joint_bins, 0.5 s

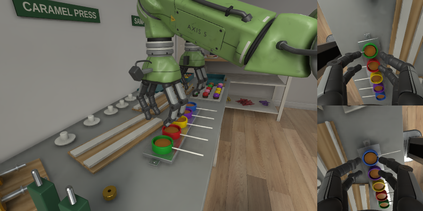R joints -7 -21 61 70 125 141 -40, 456 -149 99, 1 0 -100, -99 12 -1, 39, tips 18 -28 146, 18 27 146, -18 28 146, -18 -28 146. L joints -10 -28 65 76 120 147 -57, 421 139 112, 0 0 -100, 99 -12 0, 41, tips 18 29 146, 18 -28 146, -18 -29 146, -18 29 146. Torso joints 757. Base. Camera 226 461 298, 49 -78 -39, -85 -52 -3

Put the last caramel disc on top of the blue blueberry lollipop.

127 126 136 126 122 136 122 84 128 127 128 128 129 128 128 129 128 128 128 128 128 128 128 128 128 128 128 84 128 128 128 128 128 128 128 128 128 128 128 128 128 128 128 128
